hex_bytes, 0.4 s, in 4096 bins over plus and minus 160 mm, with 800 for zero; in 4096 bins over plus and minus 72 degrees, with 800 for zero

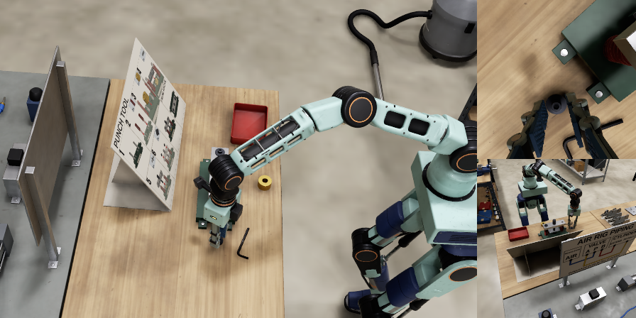R 66 1474 927, 0 100 0, 46 0 89, 28. Base. Camera 2410, 6 77 63, 100 -8 0

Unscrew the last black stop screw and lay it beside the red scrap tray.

8057FE54780D80B909CC1800800800
